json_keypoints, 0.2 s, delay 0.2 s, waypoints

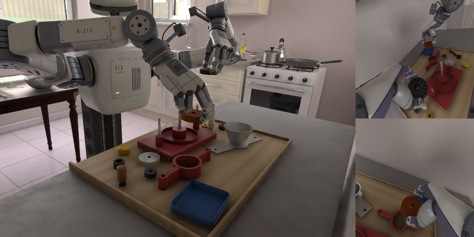R 626 -155 1019, -2 29 -96, 100 3 -2, 51, tips 16 13 125, 24 80 126, 6 78 126, -10 43 56, -22 42 51. L 462 111 1082, -11 -23 -97, -90 43 0, 52, tips 15 -13 124, 24 -81 125, 6 -80 125, -10 -43 56, -22 -42 51. Base. Camera 1004 -589 1210, -66 67 -34, 70 71 3
{"right": {"points": [629.3, -188.9, 1134.0, 591.1, -155.7, 1019.6, 661.8, -153.6, 1018.4], "thumb": [15.7, 13.1, 124.5], "index": [23.9, 79.6, 125.5], "middle": [6.2, 78.0, 125.7], "ring": [-10.1, 43.1, 56.0], "little": [-22.0, 41.8, 50.8]}, "left": {"points": [475.5, 139.2, 1198.0, 429.6, 126.6, 1082.0, 494.8, 95.5, 1082.1], "thumb": [15.5, -13.1, 124.3], "index": [24.0, -80.9, 125.3], "middle": [6.0, -79.6, 125.2], "ring": [-9.8, -42.6, 55.7], "little": [-21.6, -41.8, 50.5]}, "base": [0.0, 0.0, 0.000]}

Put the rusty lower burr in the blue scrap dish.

{"right": {"points": [688.3, -240.2, 1067.0, 666.7, -199.2, 952.8, 721.3, -212.0, 951.6], "thumb": [19.7, 55.1, 111.5], "index": [22.2, 56.7, 120.5], "middle": [5.4, 56.1, 118.7], "ring": [-10.7, 42.4, 55.8], "little": [-21.6, 41.8, 50.8]}, "left": {"points": [475.2, 138.8, 1199.2, 436.6, 123.4, 1083.3, 486.5, 98.9, 1083.2], "thumb": [19.4, -61.2, 108.2], "index": [22.0, -56.7, 120.3], "middle": [5.1, -56.6, 118.1], "ring": [-9.8, -42.6, 56.7], "little": [-22.0, -42.1, 51.3]}, "base": [0.1, -0.6, 0.000]}
